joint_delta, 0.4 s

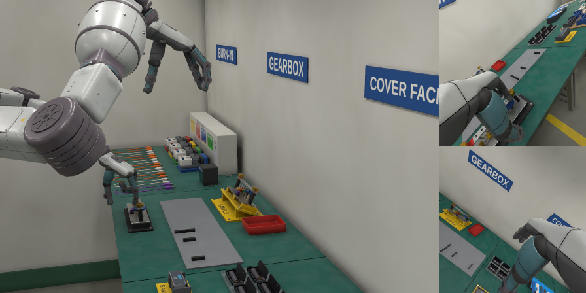R joints 112 60 -48 117 -104 105 -131, 629 -289 539, 0 0 -100, 100 0 0, 119, tips 21 -14 152, 30 130 154, 6 130 155. L joints 91 69 -89 133 44 -49 46, 548 178 99, 1 -4 -100, -85 52 -3, 46, tips 21 -11 153, 21 -101 155, 9 -54 93. Torso joints 473. Base. Camera 266 -1655 691, 32 92 -22, 94 -34 -2

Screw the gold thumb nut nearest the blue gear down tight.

R499500499498499499499500 L503489503484508500494506t500500500i499489499m500500500 B500500500
